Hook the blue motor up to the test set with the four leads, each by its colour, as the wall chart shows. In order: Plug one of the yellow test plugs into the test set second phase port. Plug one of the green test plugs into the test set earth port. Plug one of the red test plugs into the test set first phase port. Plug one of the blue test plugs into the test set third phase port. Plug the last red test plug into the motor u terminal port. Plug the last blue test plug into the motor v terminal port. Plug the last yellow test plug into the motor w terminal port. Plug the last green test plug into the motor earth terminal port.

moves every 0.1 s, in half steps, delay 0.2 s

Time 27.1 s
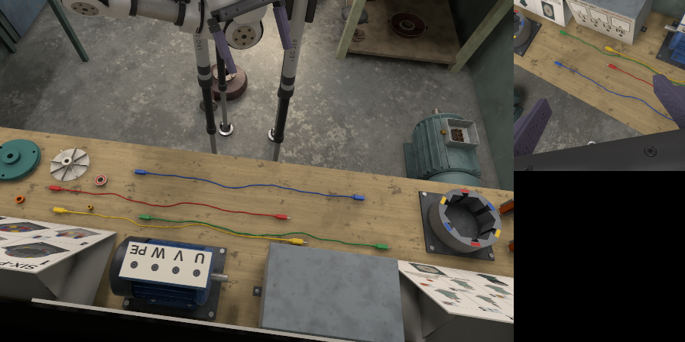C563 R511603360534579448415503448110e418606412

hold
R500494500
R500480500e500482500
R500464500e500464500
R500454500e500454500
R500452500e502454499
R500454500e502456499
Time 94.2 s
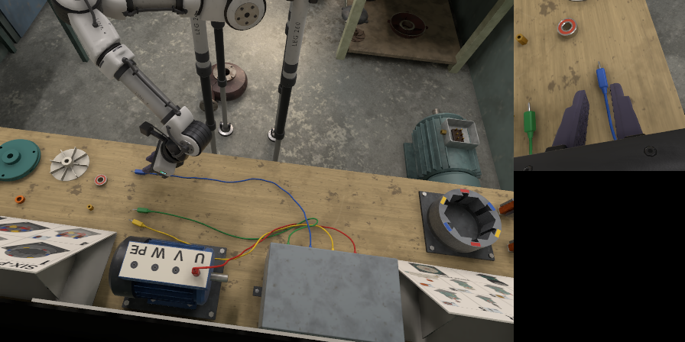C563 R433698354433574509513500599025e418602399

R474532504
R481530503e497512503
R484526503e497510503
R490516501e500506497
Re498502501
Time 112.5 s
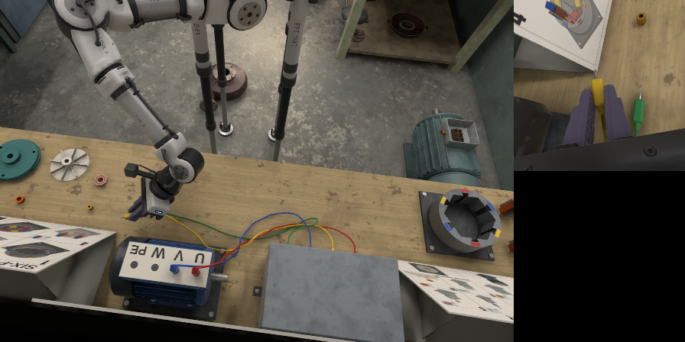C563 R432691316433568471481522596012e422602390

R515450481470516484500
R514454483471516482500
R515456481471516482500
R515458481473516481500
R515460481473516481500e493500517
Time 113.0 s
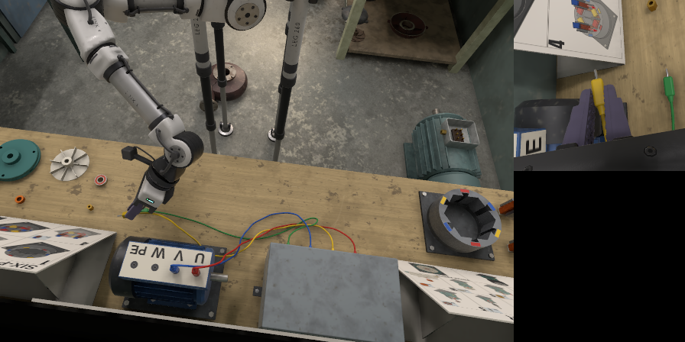C563 R436678311438569462501548587012e419601397

R514462483474516480500
R517462483474516480500
R517466483475516477500
R515468481475516477500
R515470481477516477500
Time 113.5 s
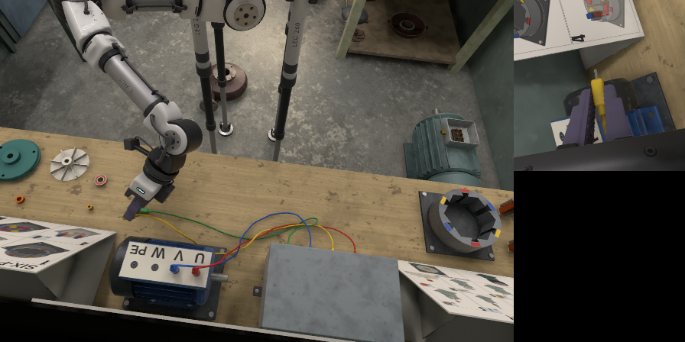C563 R440668306445570454524566571012e417603401

R515472481477518477500
R515474481478518474500
R517476483478516474500e495518504
R517476483480516475500
R517480483480518475500
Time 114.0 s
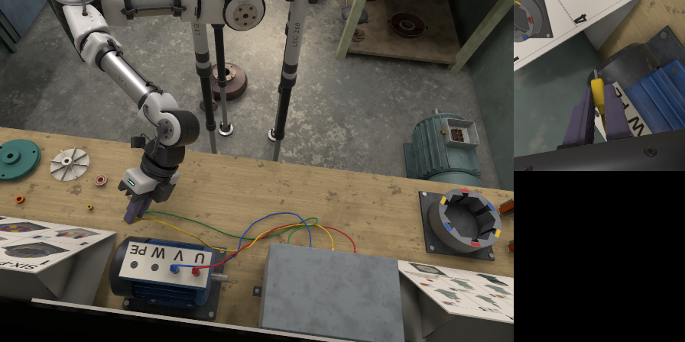C563 R445660301454571447550570550012e416609402

R515482481481518472500
R515484481482518473500
R515486484483518472500
R518488484483516472500
R517490483483516472500e500526497
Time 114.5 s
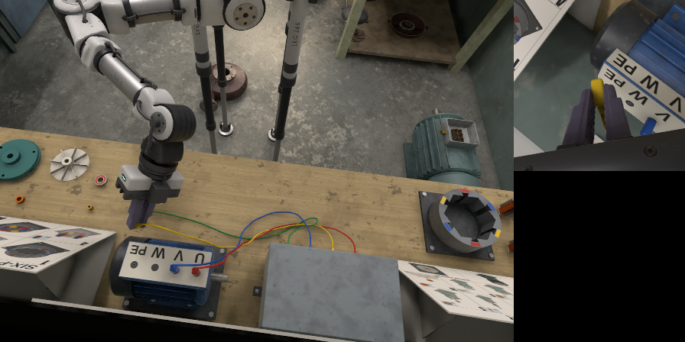C563 R449655296462572442574561528012e415616401

R517492483485518471500
R517494483486518469500
R517496483488518471500
R517500483489518470500
R517502483489518470500
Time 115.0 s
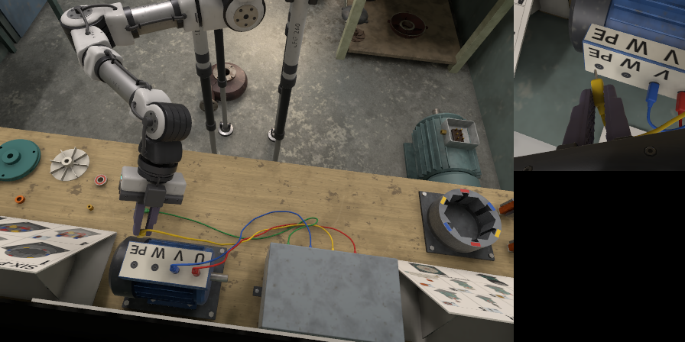C563 R454653292472573438591540507012e416625399

R517502483489518470500
R517504480492518470500e508528488
R512512474493518471500e509528486
R507518465495518473500e514534480
R501520462494514478500e514530480
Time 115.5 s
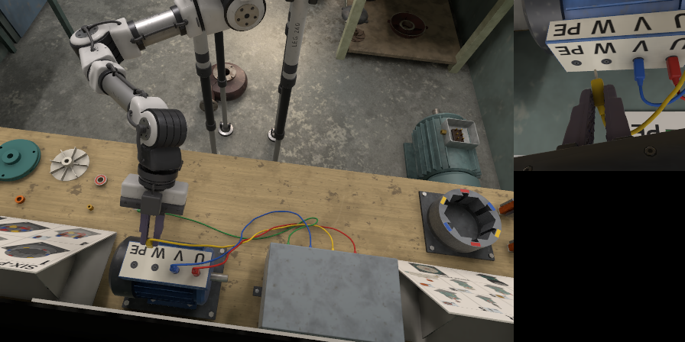C563 R458655285483574435598510486012e418634395

R497518463497508484500e513518481
R497510479498504491500
R499502493
hold
hold
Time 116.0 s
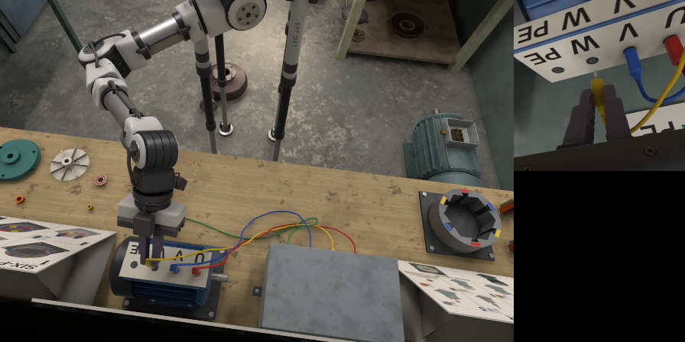C563 R458659279487574434598500480012e420639392

R498508501
R497516503498500501500
R498518501
R500516500
R500514500
R500514500
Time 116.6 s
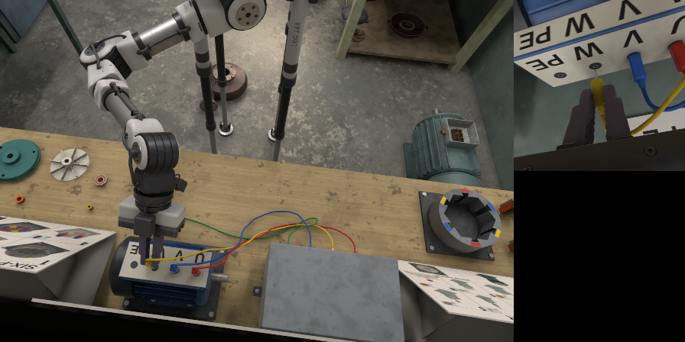C563 R457661279486574434598500480012e420641393

R498510501503500500500
hold
hold
R500514500
R500520500
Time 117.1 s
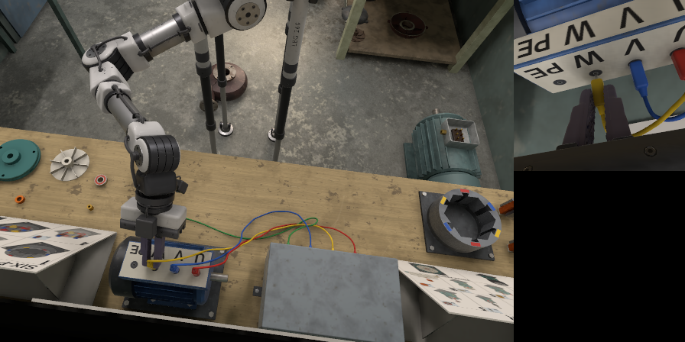C563 R457663279487574434598500480012e420642393

R498524501
R500528500
R499528498
R499520498510502499500
R499520498511502498500
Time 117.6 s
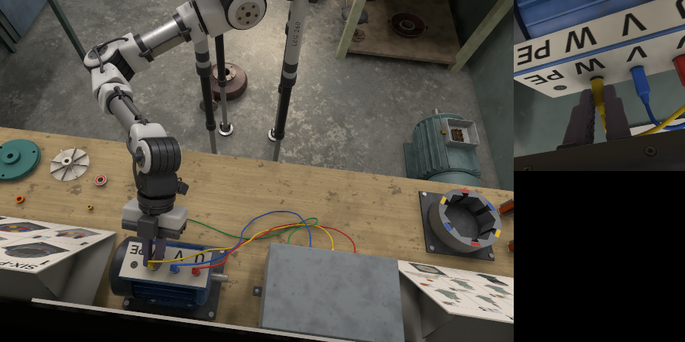C563 R457665279486573433598500480012e421644394

R499518498510500499500
R499508498504500499500e497490500
R498498501498500501500
R498496501
hold
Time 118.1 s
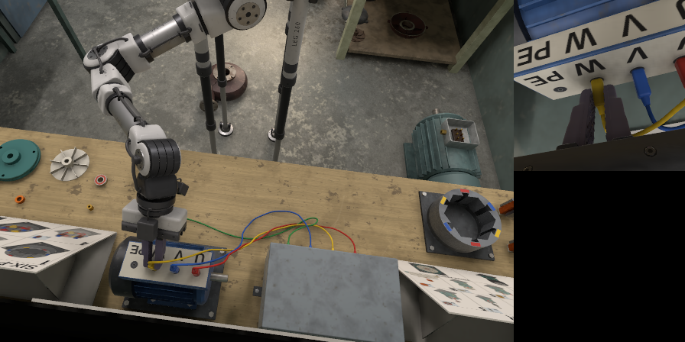C563 R457665279486574435598500480012e420642393

hold
R500496500498500501513
hold
hold
hold
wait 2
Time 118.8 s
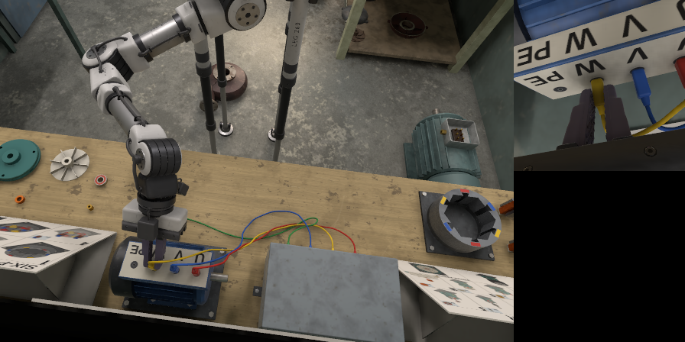C563 R457665279486574434598501480023e420642393

R502496514
R507486536501498504500
R509482556502496511500
R505486567506492522500e481474533
R501496562509490529500e481464527
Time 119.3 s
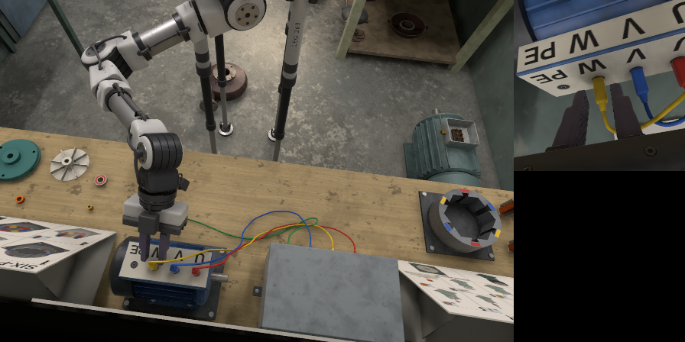C563 R458663284485574434598504481025e419641397

R498508549512488532500e489462512
R493516538515486532500
R492518533516486534500
R492518533516488534500
R494516532518488532500
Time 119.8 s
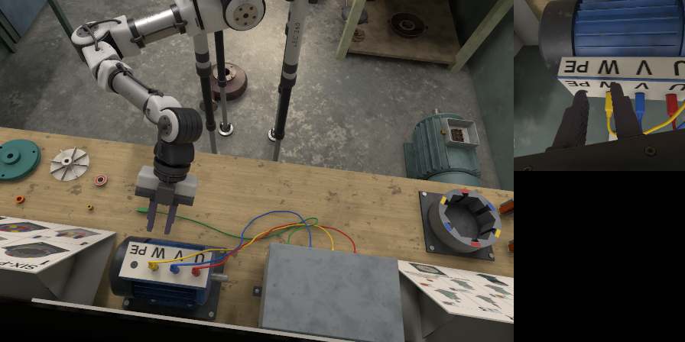C563 R458663298471574439595531494025e415632401

R494516529521486530500
R492516528522486528500e502456487
R492516528523486530500
R492516528525488529500
R493516525525488526500
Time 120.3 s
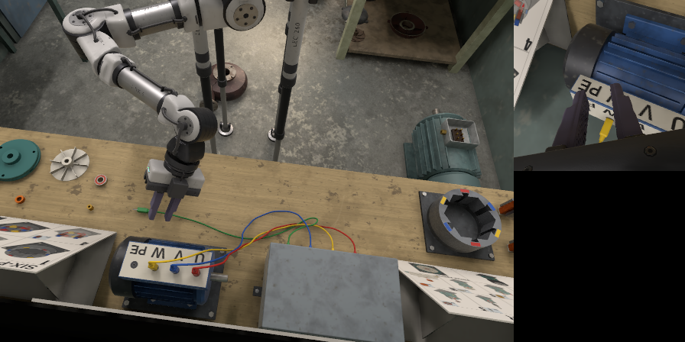C563 R456668307455573449579559516025e416621399

R494516524527486524500
R494516524528486523500
R493516522530488522500
R493516519530488522500
R492514518530488519500
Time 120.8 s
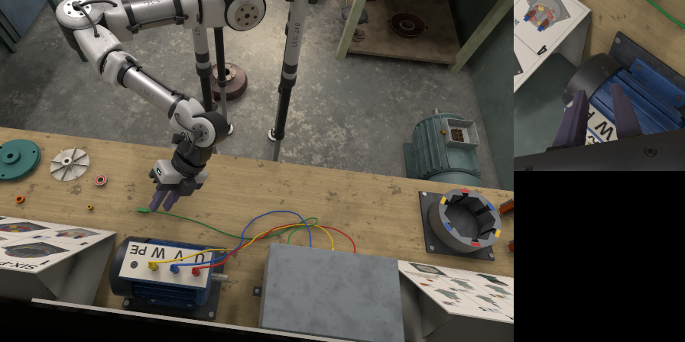C563 R454672313445573460563568539025e418614393

R492516518531486518500
R490516516533486516500e517474477
R493516514534488515500e516476476
R493514514535488512500
R495516512535488509500
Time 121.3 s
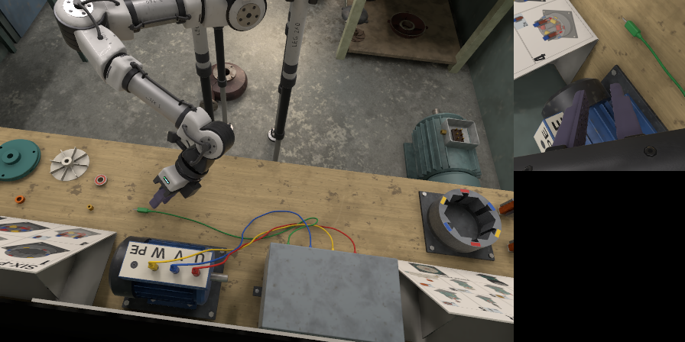C563 R452676318437573474545562565025e422608387

R494516511535486509500e522472473
R494516508535486509500e528458471
R494514508535488507500e523474475
R494516508537488502500e517494480
R491514505537486502500
